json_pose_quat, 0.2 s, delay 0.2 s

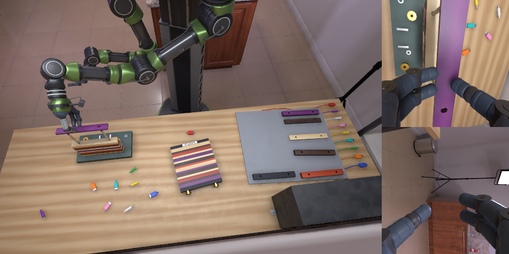R 359 -554 967, 62 -74 -26, 17 -20 97, 34, tips 0 -26 146, 12 25 146, -12 25 146. L 660 -198 1154, 24 12 -96, 87 40 27, 15, tips 0 15 143, 12 -17 145, -12 -17 145. Base. Camera 899 387 1923, -45 -15 -88, -32 95 0
{"right": {"position": [0.359, -0.554, 0.967], "rotation": [0.571, 0.745, 0.273, 0.208], "gripper": 0.034, "thumb": [0.000, -0.026, 0.146], "index": [0.012, 0.025, 0.146], "middle": [-0.012, 0.025, 0.146]}, "left": {"position": [0.660, -0.198, 1.154], "rotation": [0.068, 0.533, 0.835, 0.118], "gripper": 0.015, "thumb": [0.000, 0.015, 0.143], "index": [0.012, -0.017, 0.145], "middle": [-0.012, -0.017, 0.145]}, "base": [0.000, 0.000, 0.000]}

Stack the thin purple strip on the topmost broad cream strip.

{"right": {"position": [0.359, -0.553, 0.967], "rotation": [0.572, 0.745, 0.273, 0.208], "thumb": [0.000, -0.026, 0.145], "index": [0.012, 0.024, 0.146], "middle": [-0.012, 0.024, 0.146]}, "left": {"position": [0.660, -0.201, 1.131], "rotation": [0.070, 0.533, 0.835, 0.117], "gripper": 0.000, "thumb": [0.000, -0.012, 0.126], "index": [0.012, 0.001, 0.138], "middle": [-0.012, 0.001, 0.138]}}
